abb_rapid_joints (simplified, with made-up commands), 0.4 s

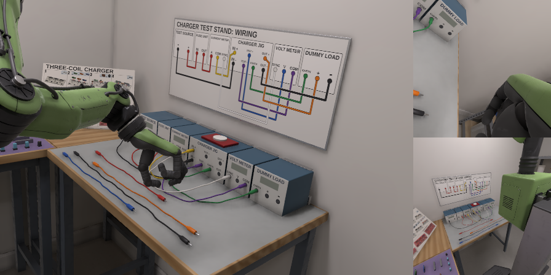R joints -32 59 132 -82 63, 330 -418 174, -6 -33 -94, 88 -47 11, 6, tips 18 32 106, 18 62 108, 7 43 74, -10 40 66. Torso joints 871. Base. Camera -114 -990 536, 66 68 -31, 74 -67 11
MoveAbsJ [-31.7,58.6,132.1,-82.0,63.5], v10, fine, tool0;
g_MoveTo 6.0;
Set_thumb [17.8,31.7,106.5];
Set_index [17.8,62.1,107.7];
Set_middle [6.6,43.2,74.4];
Set_ring [-9.8,40.4,65.7];
Set_torso [871.4];
Set_base [0.0,0.0,0.0];

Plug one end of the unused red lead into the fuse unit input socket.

MoveAbsJ [-31.5,58.4,132.4,-82.4,63.2], v300, fine, tool0;
g_MoveTo 6.2;
Set_thumb [17.8,31.8,106.1];
Set_index [17.7,62.2,107.6];
Set_middle [6.6,43.3,74.6];
Set_ring [-9.8,40.4,65.6];
Set_base [0.2,0.0,12.2];
